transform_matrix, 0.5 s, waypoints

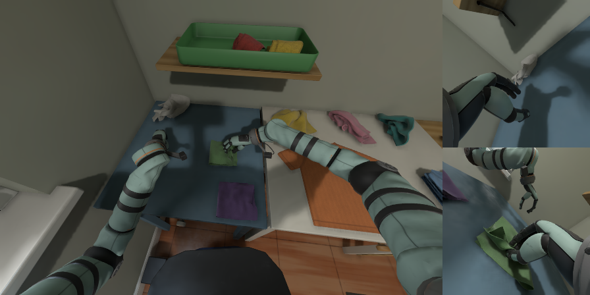R 545 -61 757, 4 39 -92, 8 92 39, 8, tips 13 29 104, 18 50 105, 3 50 105. L 556 192 813, 36 9 -93, -90 -24 -37, 34, tips 12 -16 104, 18 -63 106, 3 -63 105. Base. Head -3 41. Camera 189 -5 1278, 59 -4 -81, -5 -100 1
right matrix: -0.996 0.080 0.036 0.545 0.088 0.918 0.387 -0.061 -0.002 0.388 -0.922 0.757; gripper: 0.008; thumb: 0.013 0.029 0.104; index: 0.018 0.050 0.105; middle: 0.003 0.050 0.105
left matrix: 0.258 -0.898 0.358 0.556 -0.966 -0.244 0.086 0.192 0.010 -0.368 -0.930 0.813; gripper: 0.034; thumb: 0.012 -0.016 0.104; index: 0.018 -0.063 0.106; middle: 0.003 -0.063 0.105
base: 0.000 0.000 0.000
head: -0.049 0.719

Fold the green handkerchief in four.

right matrix: -0.996 0.087 0.023 0.545 0.090 0.956 0.280 -0.065 0.002 0.281 -0.960 0.758; gripper: 0.019; thumb: 0.013 0.024 0.104; index: 0.018 0.055 0.105; middle: 0.003 0.055 0.105
left matrix: 0.258 -0.898 0.357 0.556 -0.966 -0.244 0.085 0.192 0.011 -0.367 -0.930 0.813; gripper: 0.035
